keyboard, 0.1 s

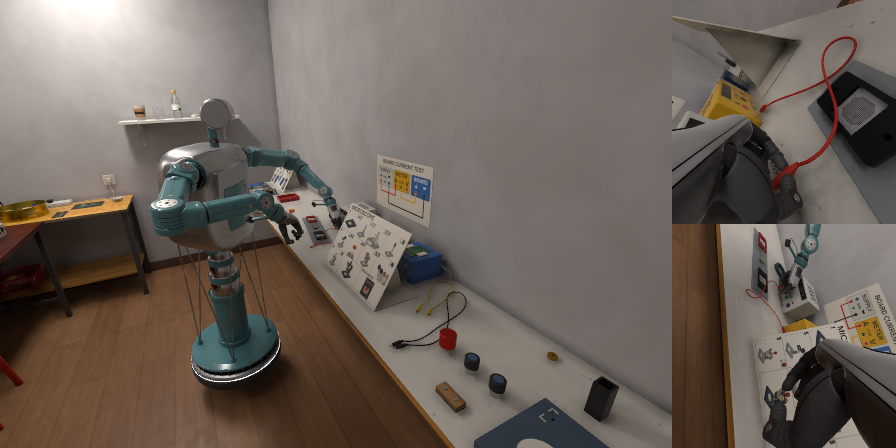R -166 495 1105, 30 94 -16, 46 0 89, 8, tips 17 30 107, 18 63 108, 6 44 74. L -14 668 1655, 17 98 7, -40 0 92, 1, tips 18 -35 106, 19 -56 108, 6 -45 63. Base. Camera 698, -1 36 93, 100 4 0

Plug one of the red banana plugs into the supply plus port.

R> x1 L> d1 x1
